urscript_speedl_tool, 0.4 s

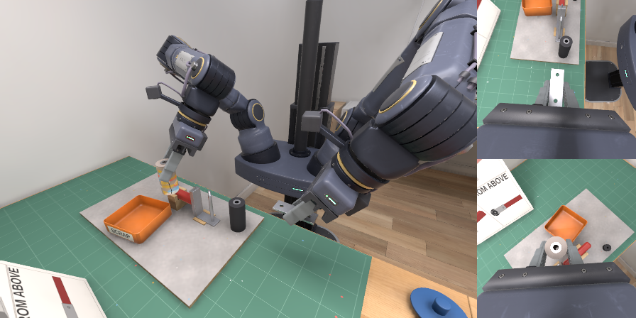R -172 235 417, -54 83 -18, -32 0 95, 37. L 89 258 296, -47 82 33, 57 0 82, 25. Base. Camera 396, -2 45 89, 100 4 0

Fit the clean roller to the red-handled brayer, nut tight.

speedl(in_tool([0.107, 0.064, 0.156, 0.04, -0.01, -0.06]), a=5) # right
rq_move(192) # right
speedl(in_tool([0.000, 0.000, 0.000, 0.00, 0.00, 0.00]), a=5) # left
rq_move(255) # left
set_base([0.000, 0.000, 0.000])
